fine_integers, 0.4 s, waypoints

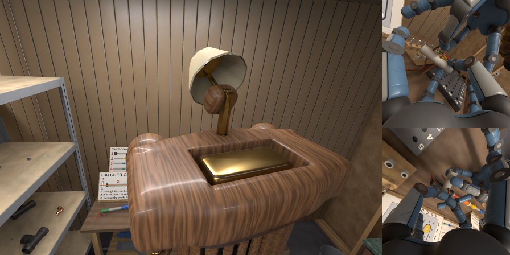R 557 -194 150, 3 26 -96, 9 96 26, 0, tips 0 -8 162, 121 0 174, 0 7 162, -121 0 175. L 515 -197 120, 33 -94 9, -7 7 99, 16, tips 0 17 179, 115 0 177, -1 -18 179, -116 0 177. Base. Camera -453 298 1127, 86 -33 -39, -33 -94 5
55722,-19438,15015,1454,30963,4170,0,0,-760,16228,12088,27,17443,14,748,16219,-12099,-7,17477,51485,-19675,12049,14694,2192,3116,1592,0,1708,17856,11532,-4,17678,-66,-1844,17855,-11595,-3,17685,0,0,0

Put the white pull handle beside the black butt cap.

55615,-19472,14827,1456,30968,4154,0,0,-484,16028,12142,25,17472,12,324,15930,-12061,-8,17496,51491,-19674,12053,14693,2190,3120,90,0,898,17446,11507,-4,17688,133,-644,17155,-11641,-3,17611,-7,-7,-3
